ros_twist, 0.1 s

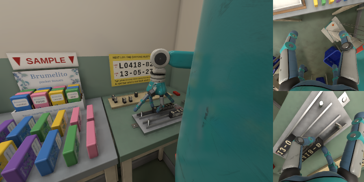R 253 -471 41, 0 0 -100, 81 -59 0, 28, tips 0 -21 123, 97 0 107, 0 21 123, -97 0 107. L 378 179 345, 0 0 -100, 0 -100 0, 126, tips 0 73 123, 73 0 123, 0 -73 123, -73 0 123. Base. Head -60 22. Camera 123 -80 284, 47 -80 -37, -86 -50 0

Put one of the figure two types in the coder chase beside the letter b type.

right_twist: {linear: {x: 0.024, y: -0.005, z: 0.045}, angular: {x: 0.00, y: 0.00, z: 0.00}}
right_gripper: {position: 0.028}
right_thumb: {thumb_x: 0.000, thumb_y: 0.000, thumb_z: 0.000}
right_index: {index_x: 0.000, index_y: 0.000, index_z: 0.000}
right_middle: {middle_x: 0.000, middle_y: 0.000, middle_z: 0.000}
right_ring: {ring_x: 0.000, ring_y: 0.000, ring_z: 0.000}
left_twist: {linear: {x: 0.000, y: 0.000, z: 0.000}, angular: {x: 0.00, y: 0.00, z: 0.00}}
left_gripper: {position: 0.126}
left_thumb: {thumb_x: 0.000, thumb_y: 0.000, thumb_z: 0.000}
left_index: {index_x: 0.000, index_y: 0.000, index_z: 0.000}
left_middle: {middle_x: 0.000, middle_y: 0.000, middle_z: 0.000}
left_ring: {ring_x: 0.000, ring_y: 0.000, ring_z: 0.000}
cmd_vel: {linear: {x: 0.000, y: 0.000}, angular: {z: 0.00}}
head: {pan: 0.00, tilt: 0.00}
